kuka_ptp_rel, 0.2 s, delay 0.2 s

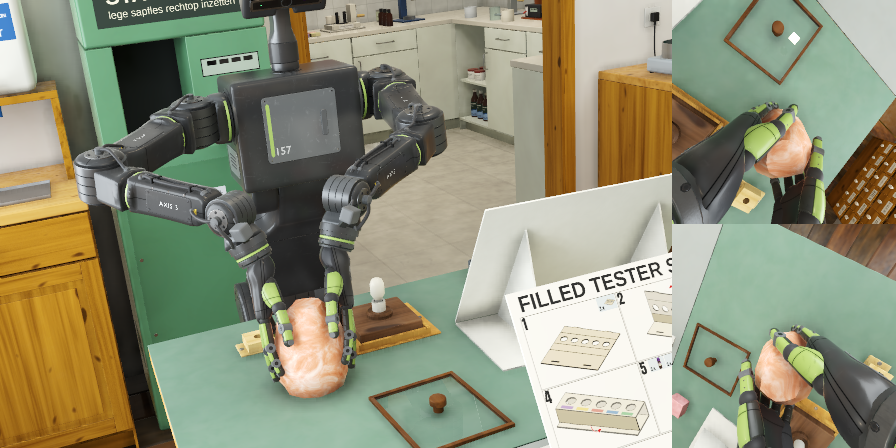R joints 85 44 -94 87 86 -55 139, 597 -152 106, 30 81 -51, 16 -57 -80, 45, tips 69 88 86, 35 141 99, 7 155 99, -24 143 99, -45 105 100. L joints 85 -6 -96 48 93 -56 130, 596 -178 109, 2 -86 -51, -35 -48 80, 44, tips 68 -88 86, 36 -138 102, 5 -156 99, -24 -146 96, -47 -107 98. Torso joints 456. Base. Camera 1752 -447 676, -91 27 -32, 32 94 -10

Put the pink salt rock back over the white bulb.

R: PTP_REL {A1 -0.69, A2 0.01, A3 0.72, A4 0.02, A5 -0.56, A6 -0.21, A7 0.03}
R: GRIP(26.3)
R: SET_thumb({thumb_x -2.3, thumb_y 1.6, thumb_z -0.6})
R: SET_index({index_x -0.1, index_y -1.7, index_z 0.8})
R: SET_middle({middle_x 0.5, middle_y -1.7, middle_z 1.5})
R: SET_ring({ring_x -0.1, ring_y -1.7, ring_z 1.1})
R: SET_little({little_x 0.0, little_y -1.4, little_z 0.8})
L: PTP_REL {A1 -0.16, A2 0.03, A3 -0.11, A4 0.06, A5 -0.09, A6 0.19, A7 0.03}
L: GRIP(23.5)
L: SET_thumb({thumb_x -1.9, thumb_y -1.9, thumb_z -0.5})
L: SET_middle({middle_x -0.1, middle_y 1.1, middle_z 0.6})
L: SET_ring({ring_x 0.4, ring_y 0.8, ring_z 1.0})
L: SET_little({little_x 0.4, little_y 0.9, little_z 0.5})
SET_torso({t1 1.9})
